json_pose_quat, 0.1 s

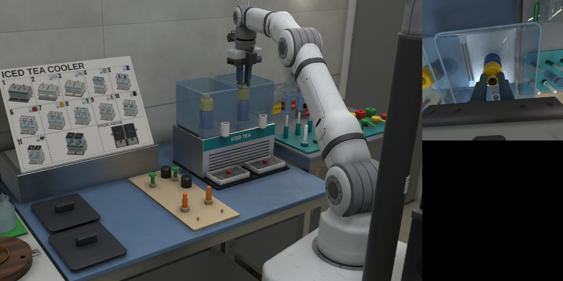R 668 -325 265, 1 -2 -100, -19 -98 1, 20. Camera -405 960 691, 64 -68 -35, -72 -69 2
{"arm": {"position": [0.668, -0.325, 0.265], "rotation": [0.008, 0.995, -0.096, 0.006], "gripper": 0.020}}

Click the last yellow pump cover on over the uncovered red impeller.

{"arm": {"position": [0.667, -0.326, 0.255], "gripper": 0.000}}
